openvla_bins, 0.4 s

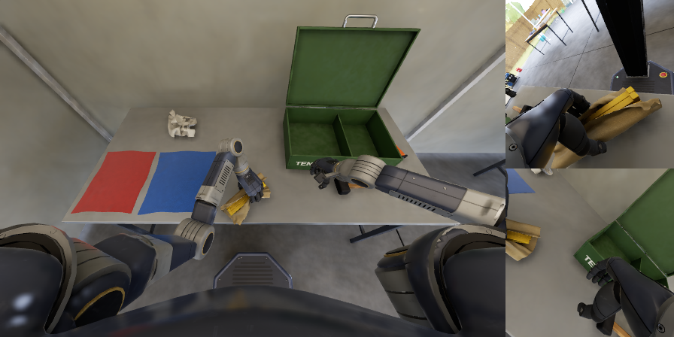R 253 41 660, 1 58 81, -20 -79 57, 50, tips 15 14 124, 21 79 125, 4 79 125, -13 80 122, -28 81 109. L -19 114 715, -4 50 87, -68 -65 34, 54, tips 17 0 124, 21 -69 126, 3 -70 126, -13 -69 122, -27 -65 110. Base. Head 0 57. Camera 725, 0 -54 -84

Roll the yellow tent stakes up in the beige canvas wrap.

128 128 128 128 128 128 133 128 128 128 128 128 128 128 128 128 128 128 128 128 128 128 126 131 129 129 155 169 105 128 128 128 128 128 128 128 128 128 127 127 128 128 128 128 128 128 128 128 128
